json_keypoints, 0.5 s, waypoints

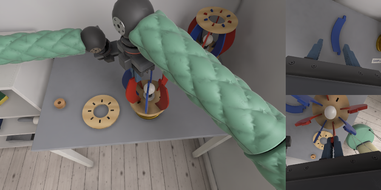R 676 183 279, 0 0 -100, -34 -94 0, 5. L 809 390 129, 50 2 -87, 55 -78 30, 55. Base. Camera 425 -6 697, 42 28 -86, 55 -84 0
{"right": {"points": [675.2, 182.5, 399.2, 679.8, 194.5, 279.3, 671.3, 170.6, 279.2]}, "left": {"points": [749.4, 387.2, 232.6, 829.7, 360.6, 139.6, 788.6, 418.9, 117.5]}, "base": [0.0, 0.0, 0.000]}

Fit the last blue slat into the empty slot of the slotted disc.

{"right": {"points": [674.4, 181.8, 399.6, 679.0, 193.6, 279.6, 670.7, 170.4, 279.6]}, "left": {"points": [810.8, 360.8, 166.8, 900.5, 352.9, 79.1, 869.2, 420.5, 72.8]}}
